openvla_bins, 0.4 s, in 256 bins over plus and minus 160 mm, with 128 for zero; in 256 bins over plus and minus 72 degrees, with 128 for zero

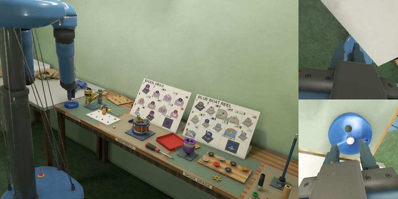R -613 -16 2073, -9 93 36, -22 34 -92, 45. L -989 -128 2106, -8 93 36, 100 7 6, 21. Base. Camera 862, 8 -93 -36

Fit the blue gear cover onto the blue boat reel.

128 143 129 128 128 128 67 128 128 128 128 128 128 56 128 128 128
